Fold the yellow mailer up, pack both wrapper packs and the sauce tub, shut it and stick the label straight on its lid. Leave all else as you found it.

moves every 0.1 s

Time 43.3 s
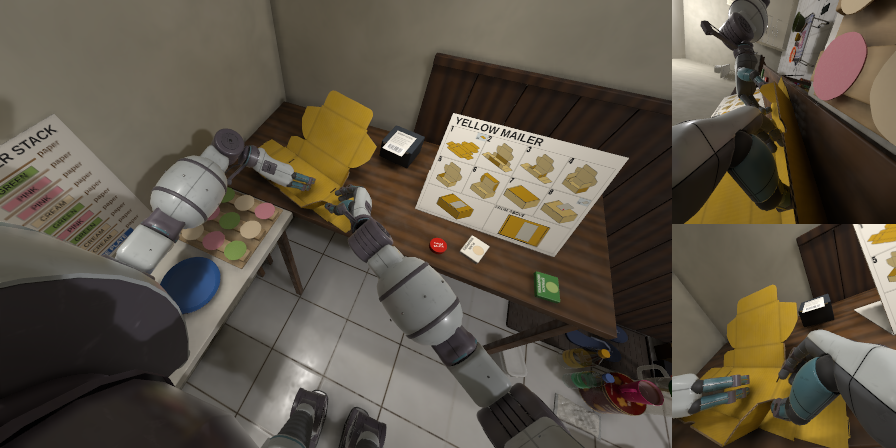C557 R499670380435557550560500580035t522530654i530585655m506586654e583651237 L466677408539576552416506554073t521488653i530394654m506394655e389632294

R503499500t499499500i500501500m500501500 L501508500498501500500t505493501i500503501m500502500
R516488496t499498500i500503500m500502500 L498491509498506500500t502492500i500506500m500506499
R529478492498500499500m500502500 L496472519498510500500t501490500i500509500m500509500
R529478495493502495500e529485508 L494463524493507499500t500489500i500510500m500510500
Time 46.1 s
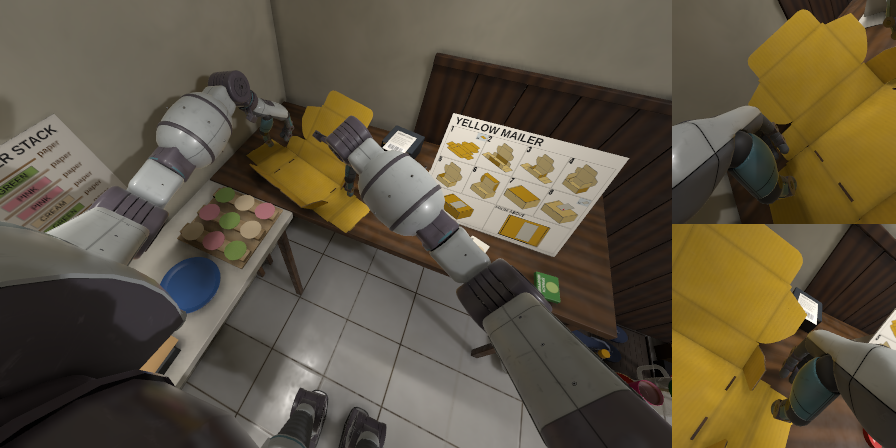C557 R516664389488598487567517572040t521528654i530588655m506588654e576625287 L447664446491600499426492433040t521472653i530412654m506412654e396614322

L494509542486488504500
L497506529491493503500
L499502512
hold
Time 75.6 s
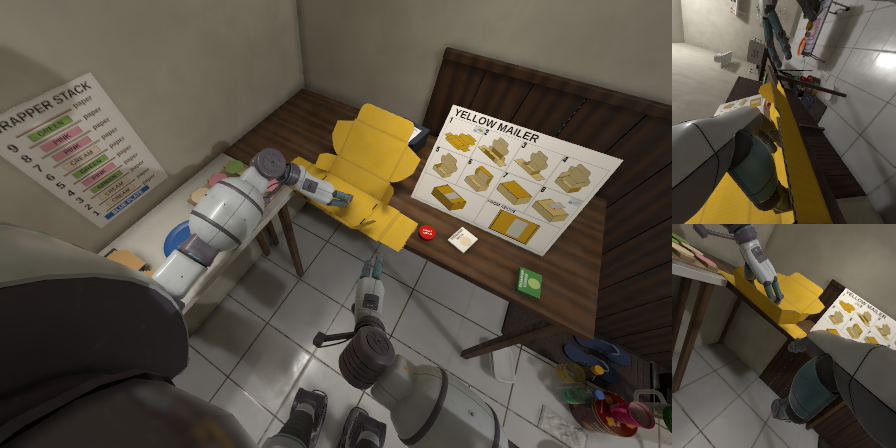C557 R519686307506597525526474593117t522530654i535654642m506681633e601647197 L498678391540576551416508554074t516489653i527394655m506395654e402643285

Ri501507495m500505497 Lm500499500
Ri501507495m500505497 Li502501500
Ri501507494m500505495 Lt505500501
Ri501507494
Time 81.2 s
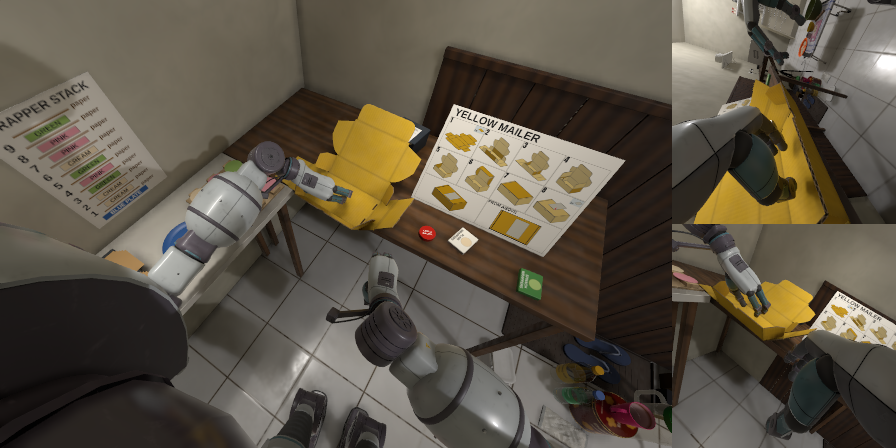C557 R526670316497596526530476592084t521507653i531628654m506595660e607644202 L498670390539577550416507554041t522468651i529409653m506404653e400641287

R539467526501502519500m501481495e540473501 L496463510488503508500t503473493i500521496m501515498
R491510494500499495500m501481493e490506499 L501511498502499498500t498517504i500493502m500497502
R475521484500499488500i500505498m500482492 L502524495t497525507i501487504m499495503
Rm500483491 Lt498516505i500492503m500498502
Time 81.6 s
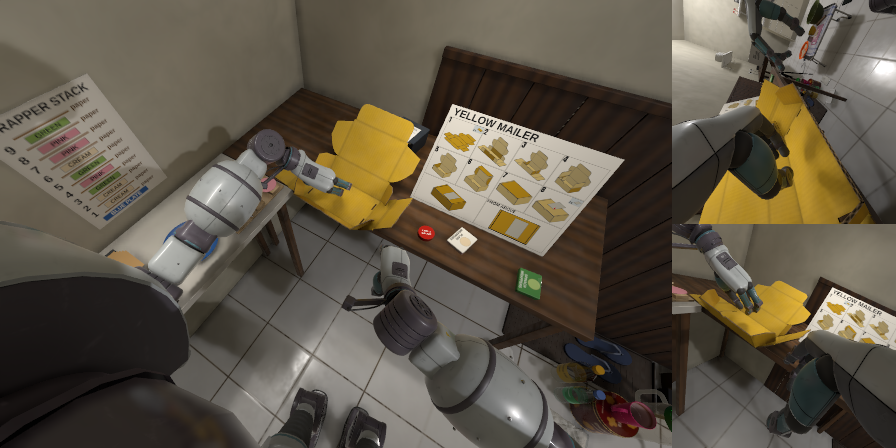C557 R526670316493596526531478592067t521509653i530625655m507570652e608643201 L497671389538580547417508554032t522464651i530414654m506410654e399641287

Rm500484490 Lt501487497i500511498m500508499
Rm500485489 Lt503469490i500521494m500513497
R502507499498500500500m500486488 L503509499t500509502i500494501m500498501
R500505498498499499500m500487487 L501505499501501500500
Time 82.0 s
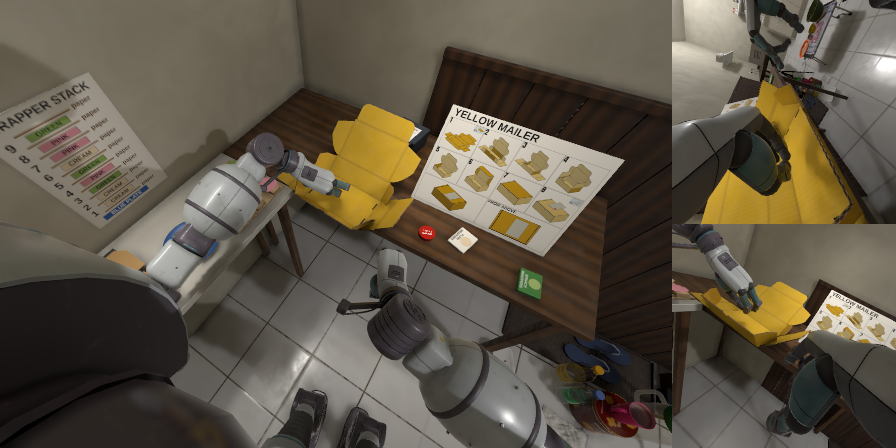C557 R527669317495596527532476592057t521509653i530625655m507550638e608643202 L497668391539578549416507554006t523449648i530426651m506419653e399641288

R497506495498499498500m500488487 L500507498m500492502
R496508494m501489486 L500509497t499509501
R502503499500500502500m501491487 L501504500498501501500
R518489511501501509500m500495489 L500487504494501504500
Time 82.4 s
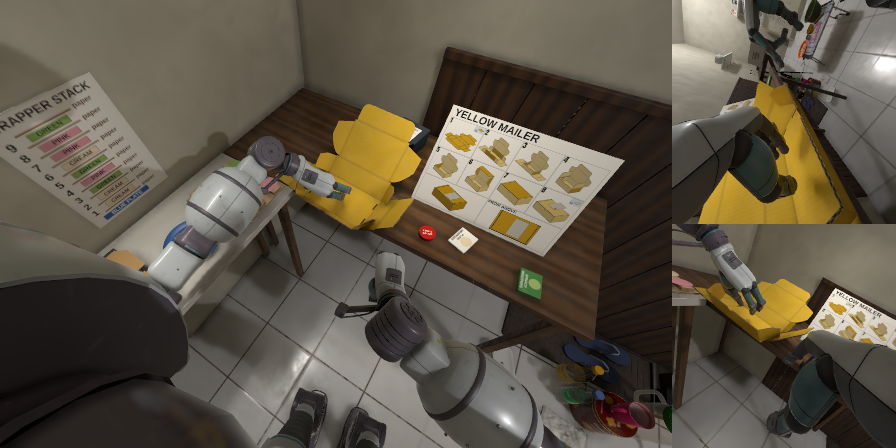C557 R527671316495597525531477592050t521509653i530625655m508535621e609644202 L498670391539578549417507555041t521473653i530411655m506411655e401641288

R532475522501502515500m500498492e533479501 L497471510490502508500
R538473529501502519500m500500493e539472503 L495469513487503510500
R537481531500500520500m500500494 L494479514485503511500
R534492534500498521500m500500494 L493485515484503510500
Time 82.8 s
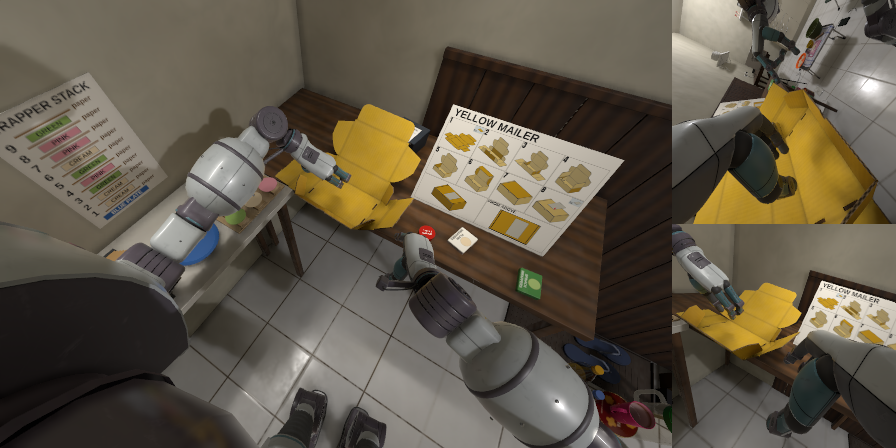C557 R539662326474593527537484592050t521509653i530625655m508533611e622634203 L496660395531588535418506557042t521473653i530411655m506411655e402633303

R531502535499496521500m500501494 L492489517484503510500
R527512535499495520500m500501494 L491493520484504510500
R525521535499493519500m500502495 L491496525484505510500
R521532535498492519500m500502495e521479520 L492499532485507509500
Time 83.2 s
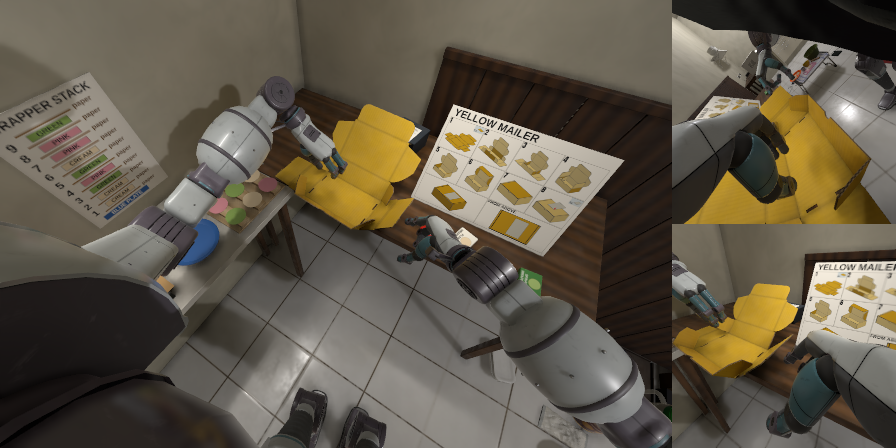C557 R549665340449583522533495594050t521509653i530625655m508535603e632625206 L492657402520597513421508560042t521473653i530411655m506411655e409623320

R518533531498492517500m500502495 L493500537486508508500
R512522519m500502495 L495501539487508507500
R506508507501499504500m500502495 L495500538489507506500
R500500500501500501500m500502495 L496499527492506505500
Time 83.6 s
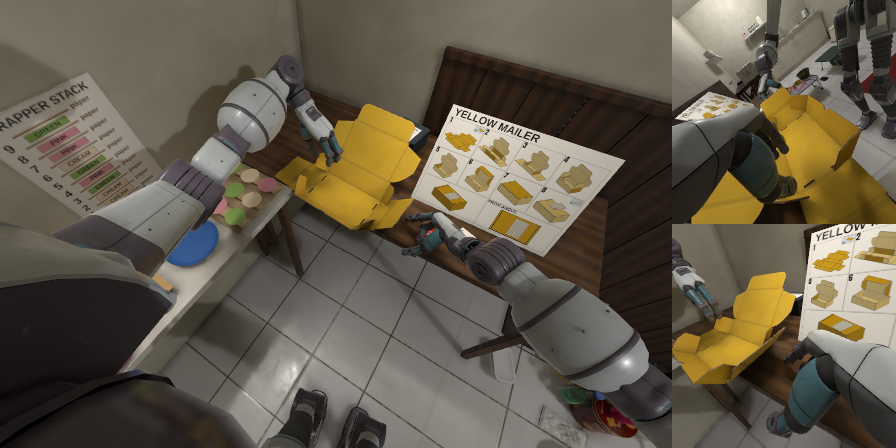C557 R553673347436575516526502597052t521509653i530625655m508537596e636620212 L489657415512599493427514567042t521473653i530411655m506411655e426608338

R499500498m500503495 L497499513
Rm500503495
Rm500503495
Rm500503495
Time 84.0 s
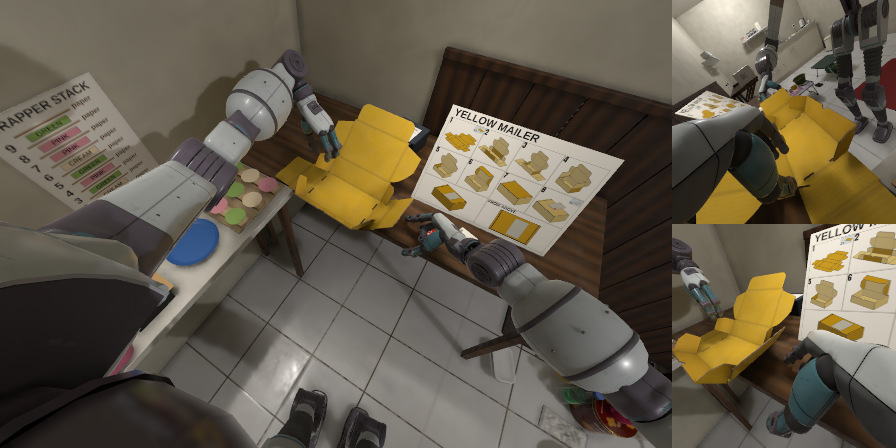C557 R553673347435574517526501596053t521509653i530625655m508541590e637620212 L489657418509599489428514568042t521473653i530411655m506411655e432603343

Rm500503496
Rm500504496
Rm500504496 L501500499
R500500499m500504496
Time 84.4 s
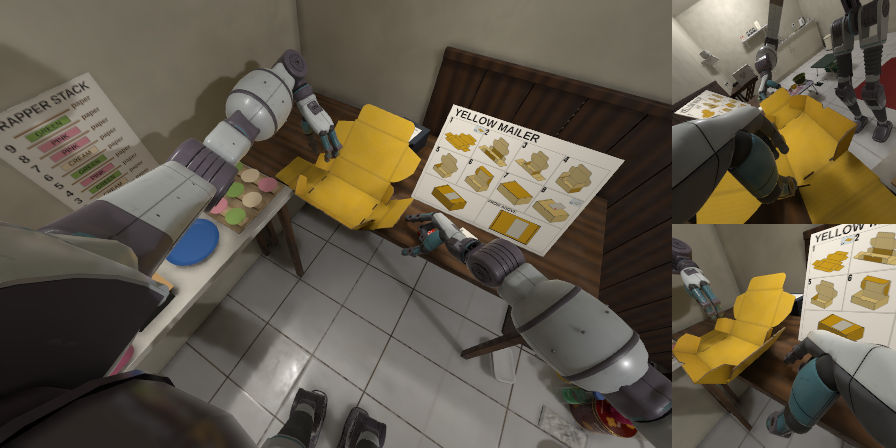C557 R553673347435575517526501596056t521509653i530625655m508546584e637620212 L489657418509599490428514568042t521473653i530411655m506411655e432603343

Rm500504496
L500500500
hold
hold
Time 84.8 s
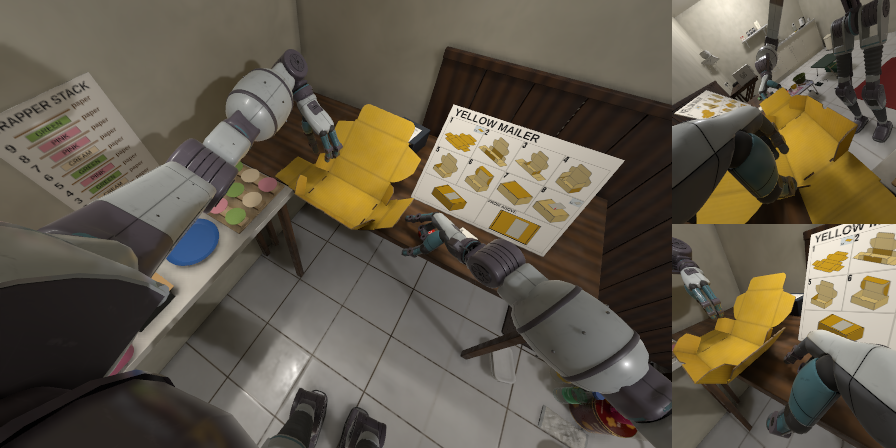C557 R553673347435575517526501596058t521509653i530625655m508550580e637620212 L489657418509599490428514568042t521473653i530411655m506411655e432603343

L496510504502494501500
L493519508504488503500
L493525506504490503500
L498523503
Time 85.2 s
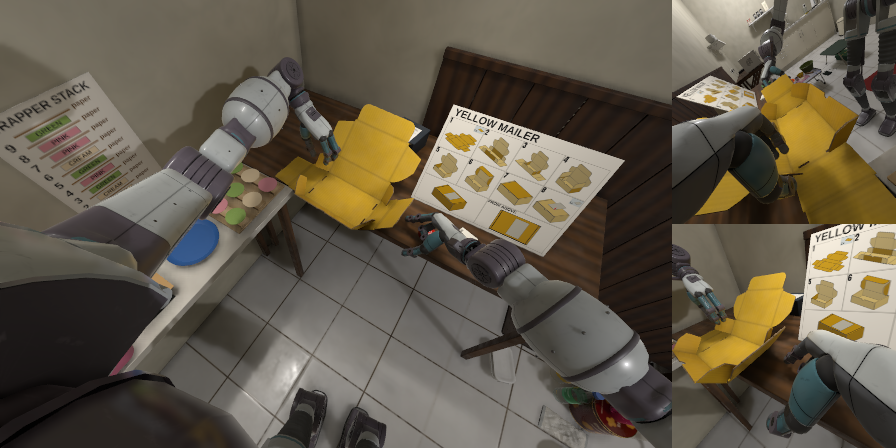C557 R553673347435575517526501596058t521509653i530625655m508550580e637620212 L487664421507600495421509560042t521473653i530411655m506411655e429606341

L500523500501499500500
L501521500
L500514500
hold
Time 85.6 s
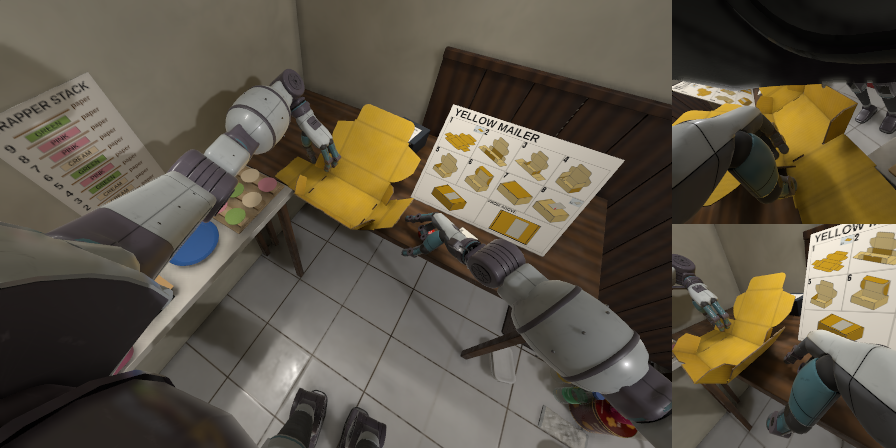C557 R553673347435575517526501596058t521509653i530625655m508550580e636620212 L487671421507600495420509560042t521473653i530411655m506411655e431608340

hold
hold
hold
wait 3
L500499500
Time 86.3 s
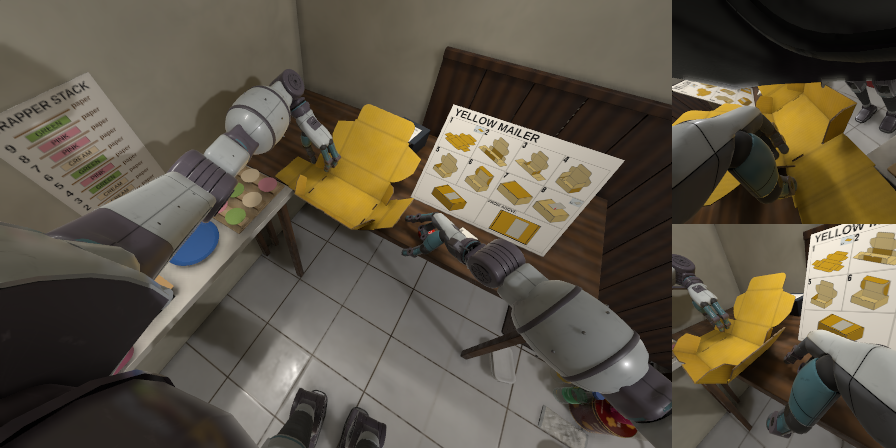C557 R553673347435575517526501596058t521509653i530625655m508550580e637620212 L487671421507600495420509560042t521473653i530411655m506411655e431608340

hold
hold
hold
Lt500496500i500502500m500502500
Lt500493500i500506500m500505500
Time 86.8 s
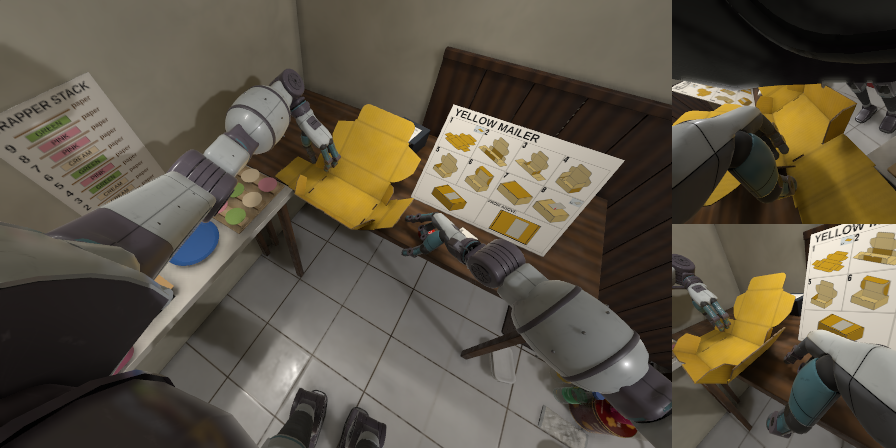C557 R553673347435575517526501596058t521509653i530625655m508550580e637620212 L487670421507600495420509560039t521471653i530412655m506412655e431608340

Lm500505500
Lt500495500i500506500m500505500
Lt500496500i500506500m500505500
Lt500496500i500506500m500505500
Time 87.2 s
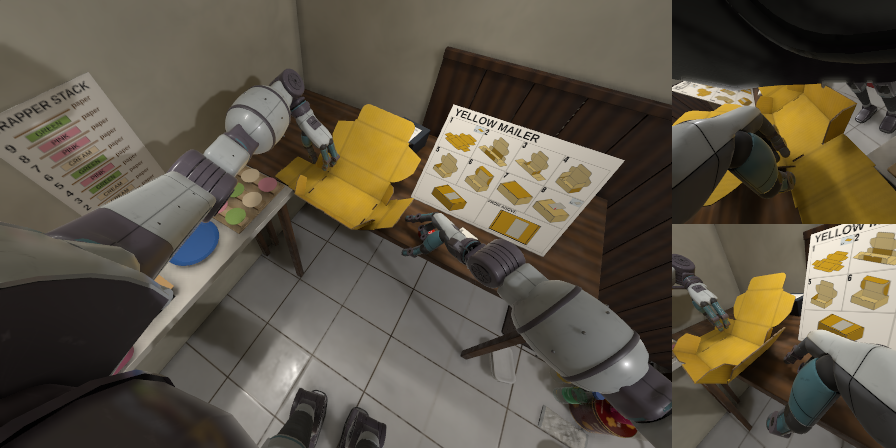C557 R553673347435575517526501596058t521509653i530625655m508550580e637620212 L487670421507600495420509560025t521465653i530420655m506419655e431608340

Lt500496500i500506500m500505500
Lt500496500i500506500m500505500
Lt500496500i500506500m500505500
Lt500495500i500506500m500505500
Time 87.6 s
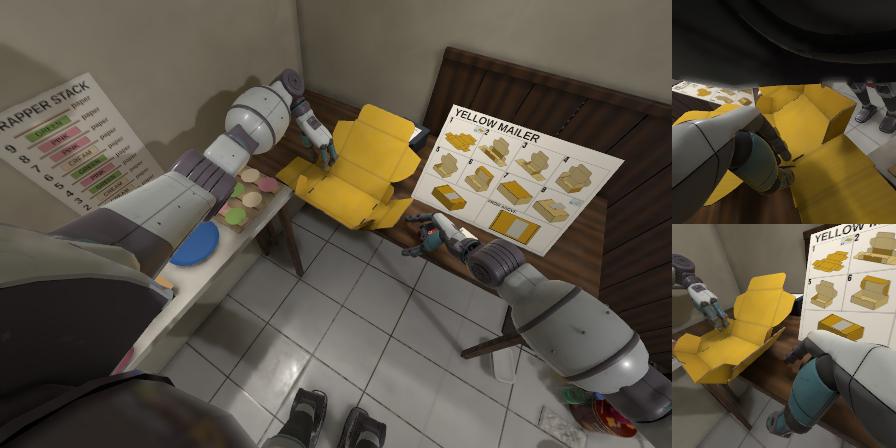C557 R553673347435575517526501596058t521509653i530625655m508550580e637620212 L487670421507600495420509560013t522460653i530427655m506425655e431608340

Lt500495500i500506500m500506500
Lt500495500i500507500m500502500
Lt500494498i500505498m500503498
Lt502481493i500512494m500507496
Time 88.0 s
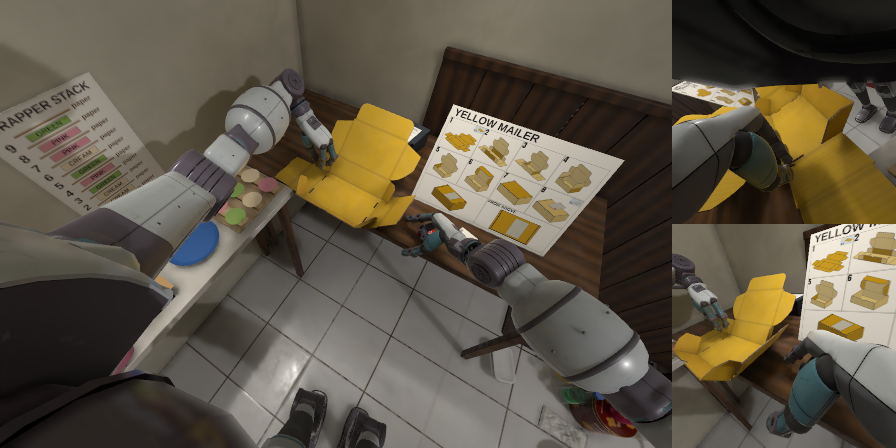C557 R553673347435575517526501596058t521509653i530625655m508550580e637620212 L487670421507600495420509560004t522455653i530435654m506427655e431608340

Lt503470486i499518490m501512494
Lt504469485i499520490m501512494
Lt503476490i500517492m501509496
Lt503482493i502515494m500505498
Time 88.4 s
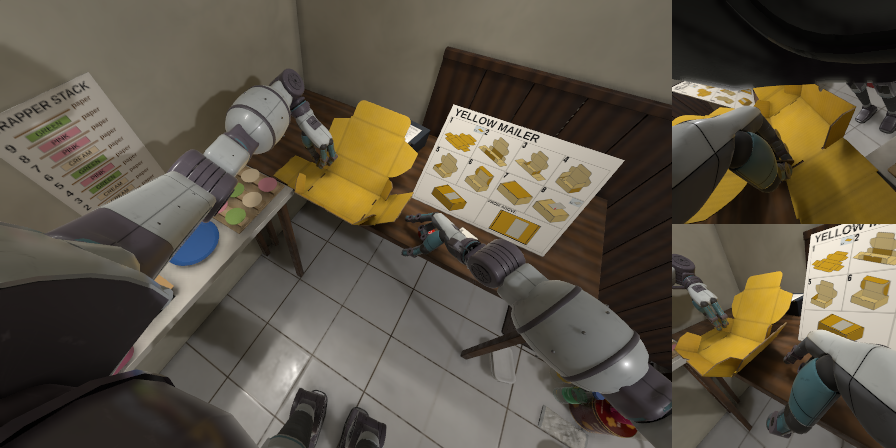C557 R553673347435575517526501596058t521509653i530625655m508550580e637620212 L487670421507600495420509560000t522451651i529435653m507431653e431608340

hold
Lt502481493
L500501499
L499502495502500498500
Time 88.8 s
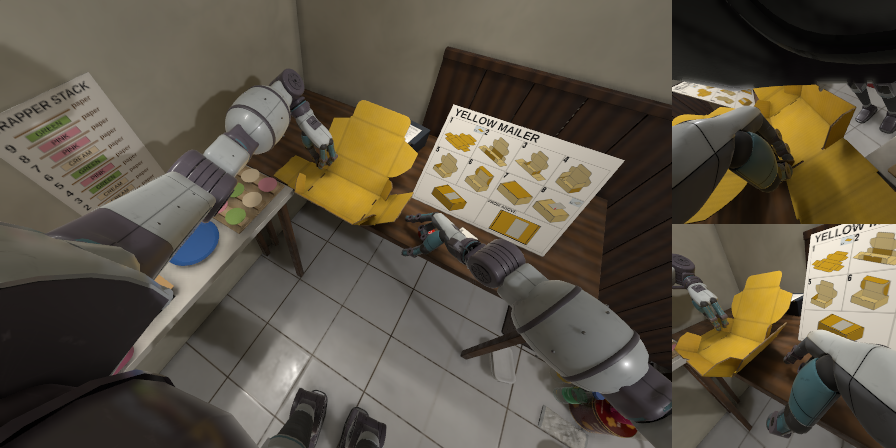C557 R553673347435575517526501596058t521509653i530625655m508550580e637620212 L487670421507600495420509560000t522452652i532435654m506431653e431608340

L498503490504499497500
L497505486506498496500t502477491i497517492m500506498
L498504485507497496500t503474488i497519490m500507497
L499505485507496495500t504471487i498522489m500508497
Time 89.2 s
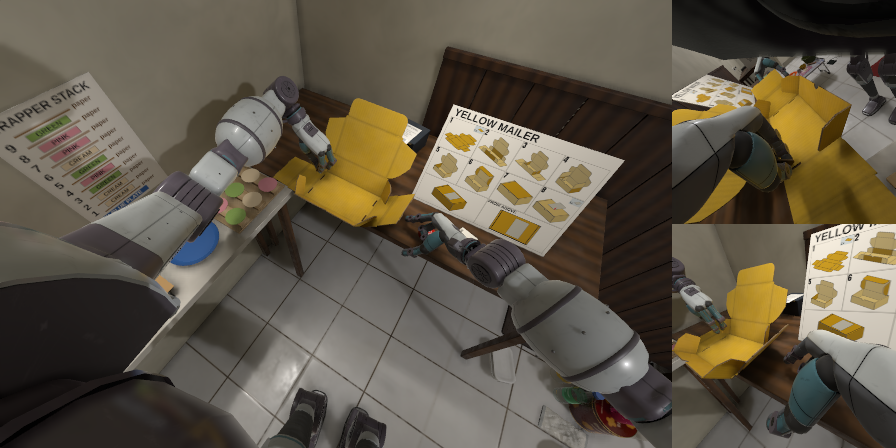C557 R553673347435574517526501596058t521509653i530625655m508550580e637620212 L486671416512599504419508558000t522451652i532435653m506432653e422615333

L501505485508494494500
L503507486509492494500i495520490
L504508486510489494500
L506507487510487493500
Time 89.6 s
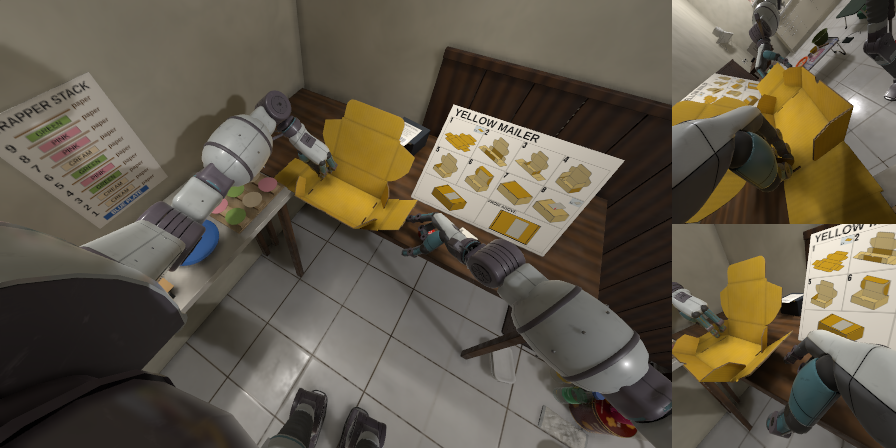C557 R553673347435574517526501596058t521509653i530625655m508550580e637620212 L488673411519596519413507548000t522451651i533435654m506432653e412624320

L506507489509487494500i496522489m501506497
L504505493505492496500
hold
hold
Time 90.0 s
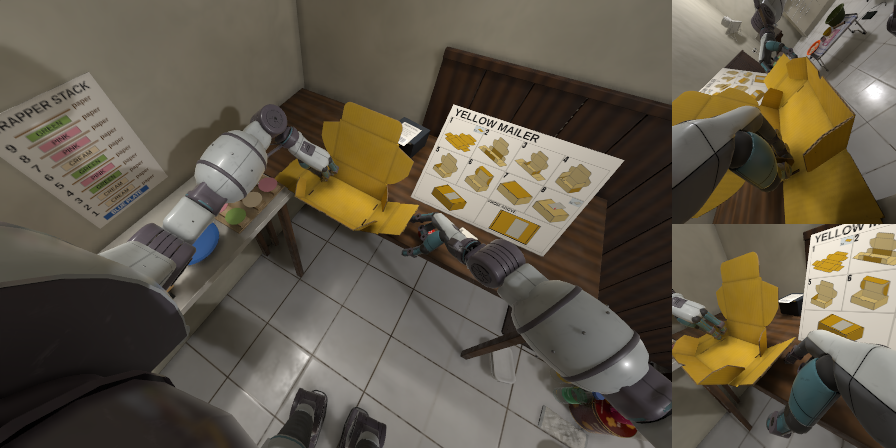C557 R553673347435574517526501596058t521509653i530625655m508550580e637620212 L489674409521594527409508540000t522451651i531435654m506432653e406630311

hold
hold
R492493510501498500500
R484484519501496500500
R482475522501497499500
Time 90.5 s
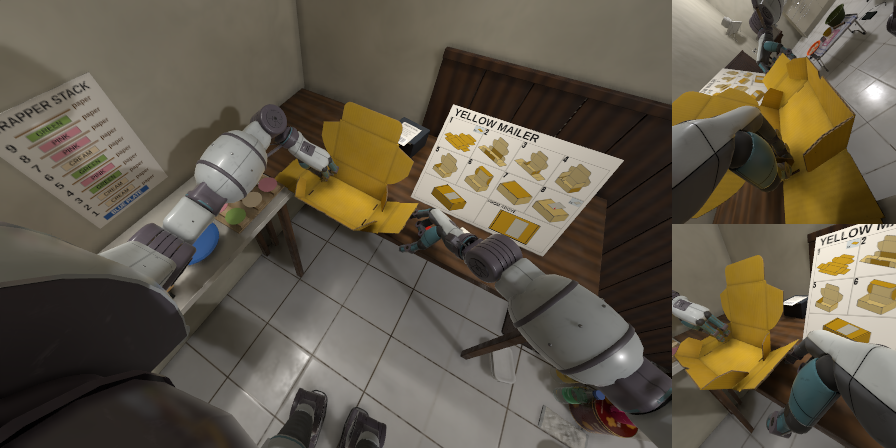C557 R550670351435574516524500597058t521509653i530625655m508550580e636620216 L489674410521594527409508541000t521451651i531435654m506432653e406630311

R486472517499499497500i501506498
R487470514498500494500i501509497
R488469517498500491500e496497532 Lt506472487i498523488
R485475520498500487500i501508497
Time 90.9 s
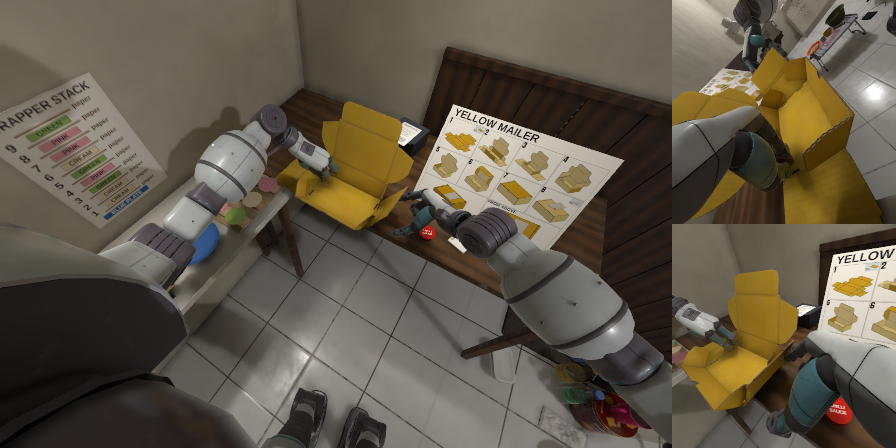C557 R545659357440579514523500597061t521509653i531632653m508550580e634620226 L489674410521594527409508541000t521451651i530435654m506432653e406630311

R481483523498500484500i501508496 L501503500500499500500
R477492522500500482500i501508496 L502504497502495497500
R476498518504500481500i501507497 L502505493503490494500
R475503504508502484500 L501507490503490493500
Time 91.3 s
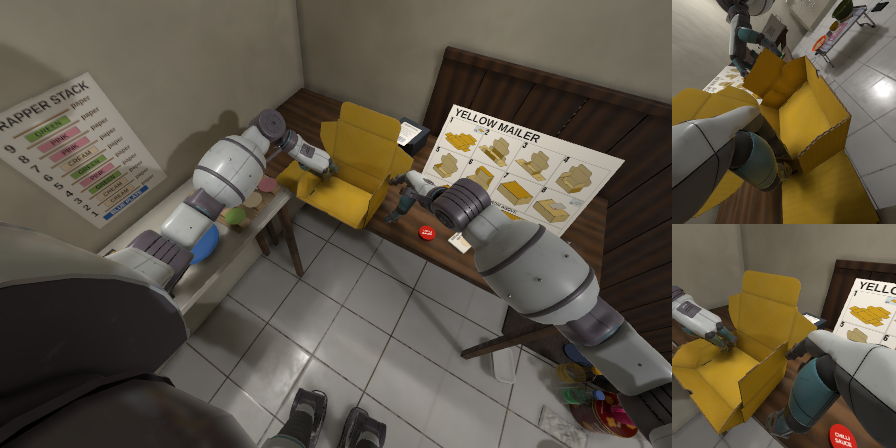C557 R538655365460591514523495597063t521509653i531636651m508550580e627623241 L489674408522592531407511535000t520451651i528435654m506432653e405633306

R474504491511504488500 L501508492503493495500
R474505478511506493500e478525484 L501509495502496497500
R474506473509506495500 L501510497
R475506470507505497500 L500511499
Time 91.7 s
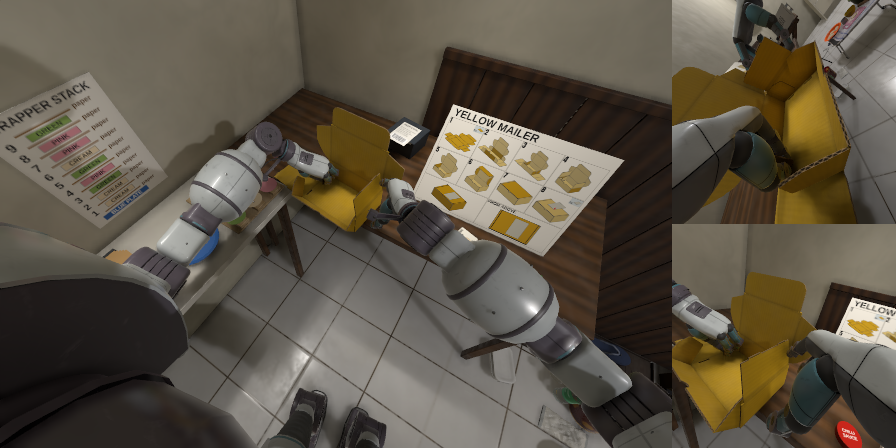C557 R529656360472592529529479593066t521509653i531641649m508550580e618632238 L490676407525590536405515528000t520450651i528434654m507432653e403636300

R477507472505505498500 L500512500
R485505481503503499500
hold
hold
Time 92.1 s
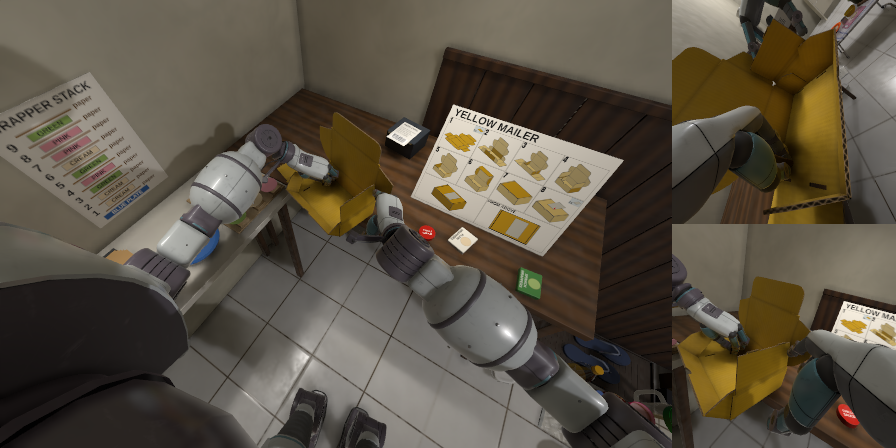C557 R523657353476590535533474591066t521509653i530642648m508550580e612638233 L489677407525590536405515529000t519450651i528435653m507431653e404637300

hold
Ri500491504 Lt506471487i501520490m500509496
Ri500492503
hold
